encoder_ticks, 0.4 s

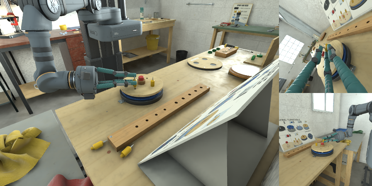R joints 66 -15 82 88 34 106 -12, 498 -176 948, 50 86 -11, 83 -51 -21, 20. Torso joints 818. Base. Camera 911 -472 1213, -66 52 -54, 63 77 -3
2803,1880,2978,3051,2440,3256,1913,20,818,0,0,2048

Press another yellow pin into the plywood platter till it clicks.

2801,1884,3010,3022,2431,3263,1907,11,818,0,0,2048
